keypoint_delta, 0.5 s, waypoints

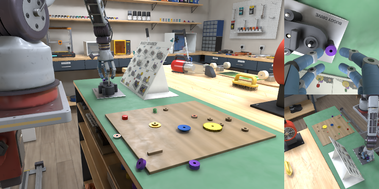R -195 213 1138, 4 100 7, -64 -3 77, 31, tips 19 -23 147, 18 23 146, -18 22 146, -18 -23 147. Base. Camera 289, 0 27 96, 100 0 0

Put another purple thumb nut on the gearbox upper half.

R533438426501501490508501506t500500500i500501500m500500500r500500500 B500500500
